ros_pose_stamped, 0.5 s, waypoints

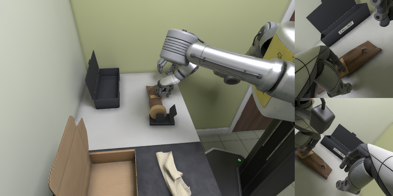R 563 -252 893, 37 21 -91, 78 45 42, 32, tips 15 27 134, 25 75 135, 6 75 136, -12 75 132. L 534 -105 827, 6 2 -100, -93 -36 -6, 20, tips 14 -25 134, 17 -76 135, 7 -47 80, -11 -43 71. Base. Camera 420 674 1464, 20 -74 -65, -96 -27 1
right_pose: {position: {x: 0.5632, y: -0.2519, z: 0.8933}, orientation: {x: 0.487, y: 0.846, z: 0.187, w: 0.108}}
right_gripper: {position: 0.0319}
right_thumb: {thumb_x: 0.0146, thumb_y: 0.0265, thumb_z: 0.1344}
right_index: {index_x: 0.0249, index_y: 0.0746, index_z: 0.1355}
right_middle: {middle_x: 0.0063, middle_y: 0.0747, middle_z: 0.1356}
right_ring: {ring_x: -0.0117, ring_y: 0.0749, ring_z: 0.1318}
left_pose: {position: {x: 0.5337, y: -0.1051, z: 0.8274}, orientation: {x: -0.825, y: 0.564, z: -0.017, w: 0.024}}
left_gripper: {position: 0.0205}
left_thumb: {thumb_x: 0.0144, thumb_y: -0.0249, thumb_z: 0.1340}
left_index: {index_x: 0.0166, index_y: -0.0761, index_z: 0.1350}
left_middle: {middle_x: 0.0070, middle_y: -0.0470, middle_z: 0.0805}
left_ring: {ring_x: -0.0108, ring_y: -0.0434, ring_z: 0.0713}
base: {forward: 0.0000, left: 0.0000, turn_left: 0.000}

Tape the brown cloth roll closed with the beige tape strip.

right_pose: {position: {x: 0.5635, y: -0.2520, z: 0.8931}, orientation: {x: 0.487, y: 0.846, z: 0.187, w: 0.108}}
right_thumb: {thumb_x: 0.0144, thumb_y: 0.0258, thumb_z: 0.1343}
right_index: {index_x: 0.0249, index_y: 0.0747, index_z: 0.1355}
right_middle: {middle_x: 0.0063, middle_y: 0.0746, middle_z: 0.1355}
right_ring: {ring_x: -0.0117, ring_y: 0.0749, ring_z: 0.1317}
left_pose: {position: {x: 0.5648, y: -0.0931, z: 0.8364}, orientation: {x: -0.825, y: 0.564, z: -0.024, w: 0.035}}
left_gripper: {position: 0.0210}
left_thumb: {thumb_x: 0.0144, thumb_y: -0.0242, thumb_z: 0.1341}
left_index: {index_x: 0.0166, index_y: -0.0771, index_z: 0.1352}
left_middle: {middle_x: 0.0069, middle_y: -0.0471, middle_z: 0.0801}
left_ring: {ring_x: -0.0108, ring_y: -0.0439, ring_z: 0.0710}
base: {forward: -0.0001, left: 0.0000, turn_left: 0.000}
